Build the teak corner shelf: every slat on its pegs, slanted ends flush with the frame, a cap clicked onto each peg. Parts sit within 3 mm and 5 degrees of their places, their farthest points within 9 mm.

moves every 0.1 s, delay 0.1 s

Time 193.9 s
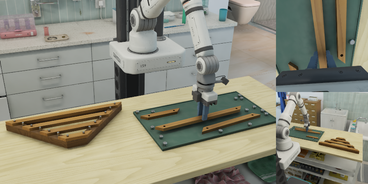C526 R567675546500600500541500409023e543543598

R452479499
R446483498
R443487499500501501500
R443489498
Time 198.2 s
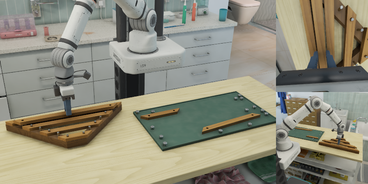C526 R432668543500600501535501406023e467545601

R500504500
R500505500
R501505500
R500504500
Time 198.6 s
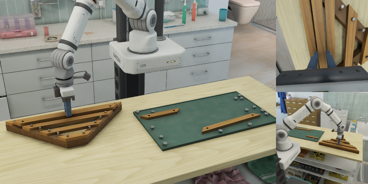C526 R432670543500600501535501406023e467546600

R500503500
R500504500
hold
hold
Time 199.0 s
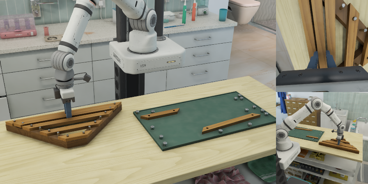C526 R432671543500600501535501406023e466547600

hold
R500500500500500500510
R500500500500500500508
hold
hold
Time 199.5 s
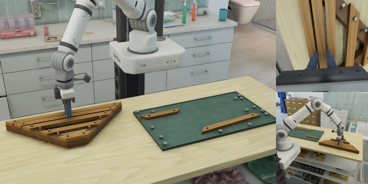C526 R432672543500600501535501406030e466547599

R503496500
R508489500
R519483500
R533481500
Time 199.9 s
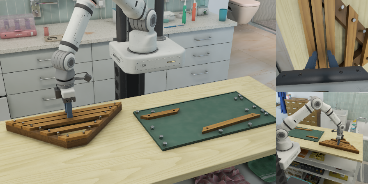C526 R433670543500600501535501406031e467546600

R546483500500499500500
R554486500
R558490501500499500500
R559492501500499500500
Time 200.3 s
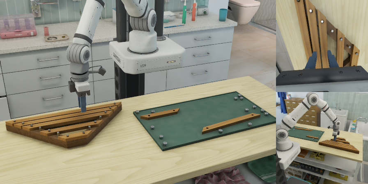C526 R449663542499600501536501407031e477538602

R559494500
R559494500500499499500
R559496501500499499500
R559497501
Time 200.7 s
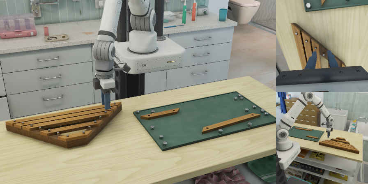C526 R473661542499600500537501407031e490532603

R560497500500499500500
R560497500
R560499500500498500500
R559500501
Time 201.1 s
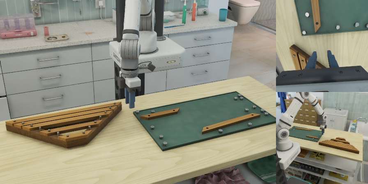C526 R497659542499600500538501408031e503530603

R559500500500499499500
R559500500500499499500
R559500500
R560501500
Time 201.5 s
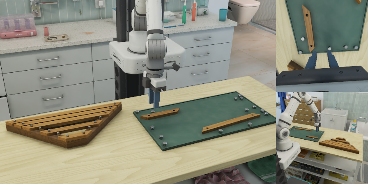C526 R521659542499600500540500408031e515530603

R560502501500499499500
R559503501
R559504501500499500500
R559504500500499500500
